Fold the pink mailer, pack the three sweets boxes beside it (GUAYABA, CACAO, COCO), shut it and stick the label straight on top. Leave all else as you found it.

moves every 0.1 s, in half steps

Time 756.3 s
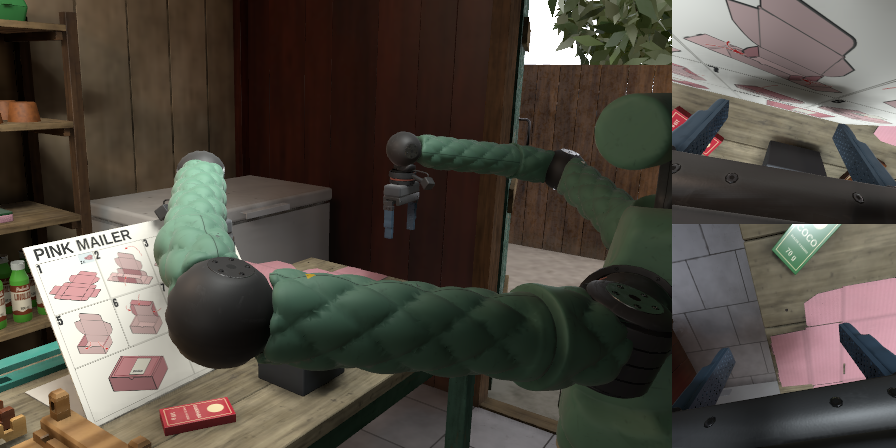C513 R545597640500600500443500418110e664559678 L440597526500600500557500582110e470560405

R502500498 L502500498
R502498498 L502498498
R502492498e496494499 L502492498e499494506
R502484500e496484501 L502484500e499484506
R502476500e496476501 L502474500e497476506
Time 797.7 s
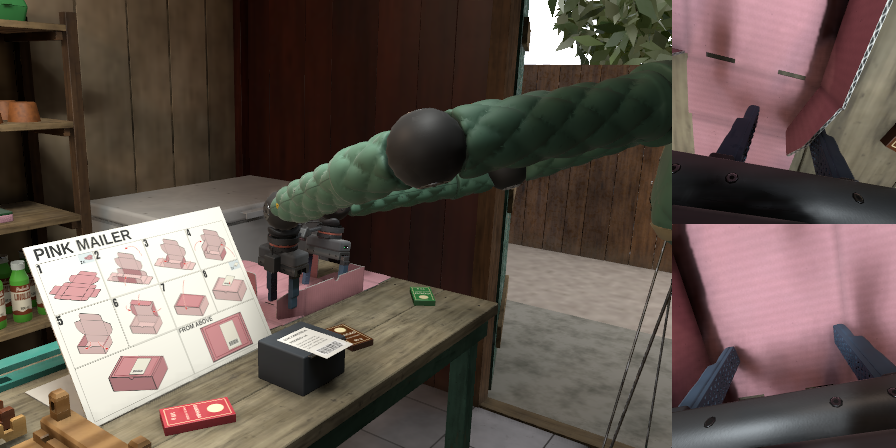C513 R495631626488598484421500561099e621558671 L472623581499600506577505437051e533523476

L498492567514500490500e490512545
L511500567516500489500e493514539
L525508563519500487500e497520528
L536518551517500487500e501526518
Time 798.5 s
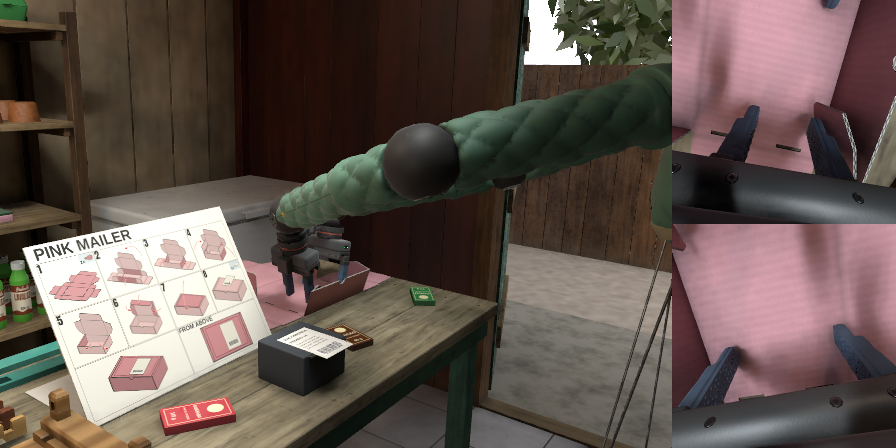C513 R495631626488598484421500561099e621558671 L483627597511597522577506437051e533529482

L523510498
L508500501500500498500
L483480503
L467460504500500500500
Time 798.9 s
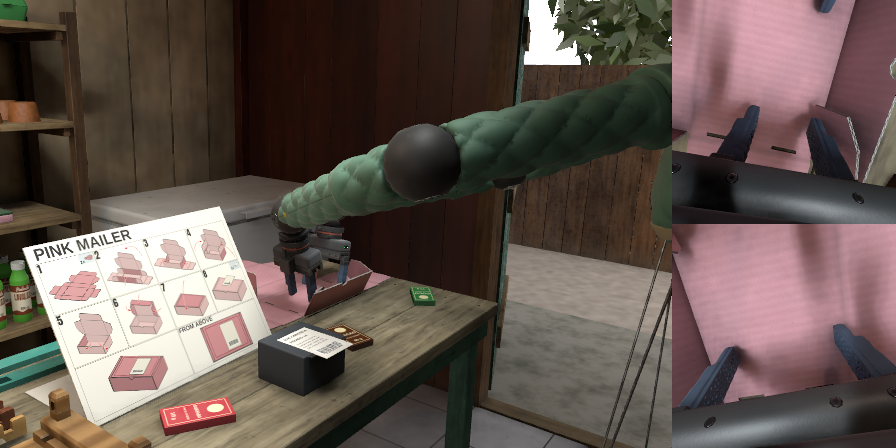C513 R495631626488598484421500561099e621558671 L482625597511597522577505437051e533529481

L458442495495500505500e493468507
L458434484491500506515
L455430492484498507500
L450438507481498507538
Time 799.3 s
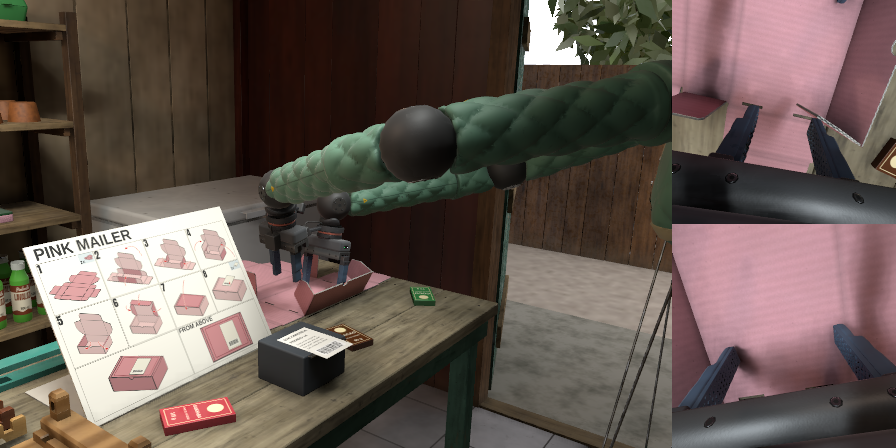C513 R495631626488598484421500561099e621558671 L473611596507599515577504437063e531522483

L440458532479500506500
L427484544477500504534e481490617
L418504552479500502500e486500638
L419516547483500503500e495510633
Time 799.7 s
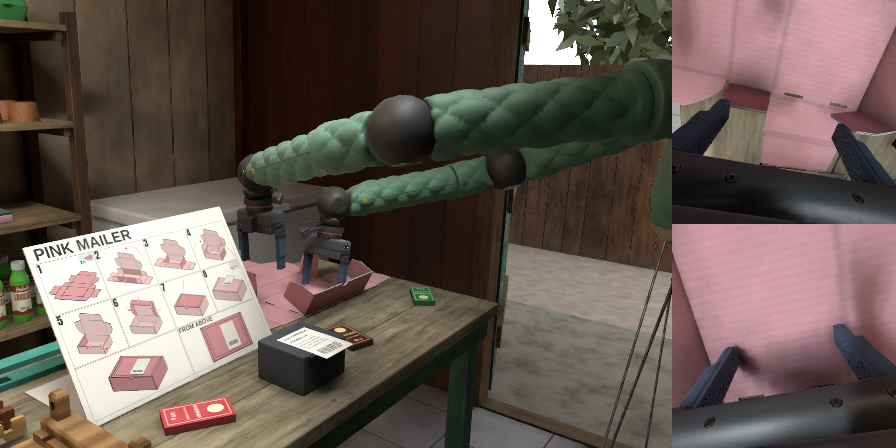C513 R495631626488598484421500561099e621558671 L458608604505600500577496437108e528519503

L446538529489500502500
L475554514
L494544501498500502500
hold
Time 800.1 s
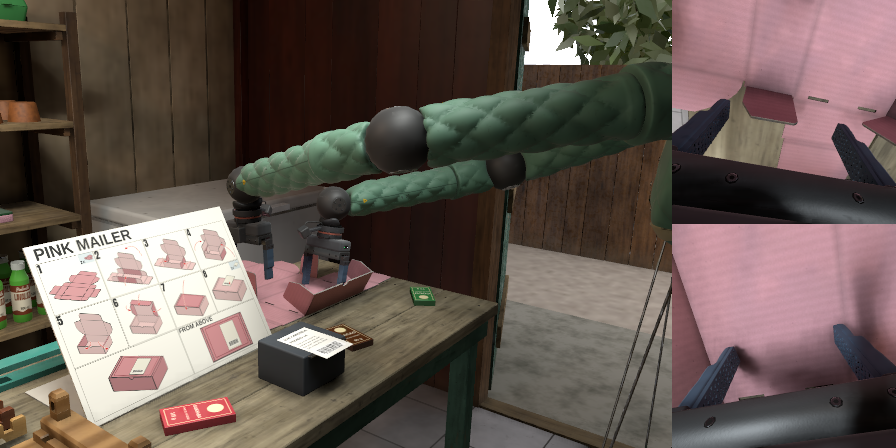C513 R495631626488598484421500561099e621558671 L452616607505600497577494437108e528524517

L502502502
hold
hold
hold
L500504500
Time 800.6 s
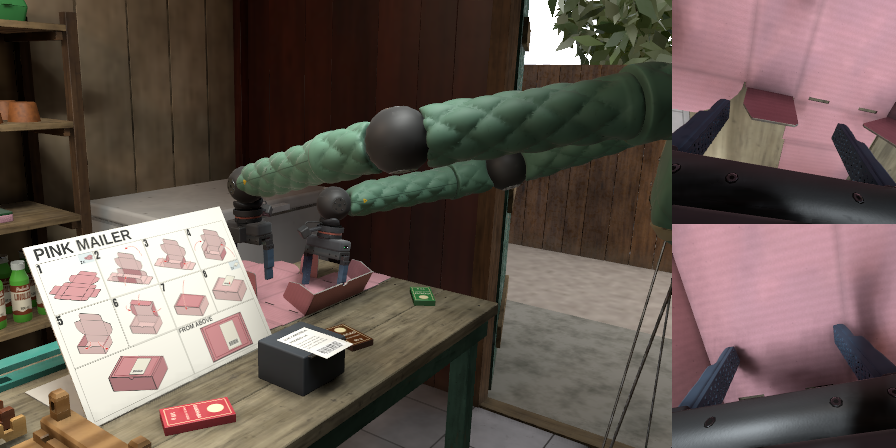C513 R495631626488598484421500561099e621558671 L452616607504600497577495437108e528524517

hold
hold
hold
L502518500
L504534499
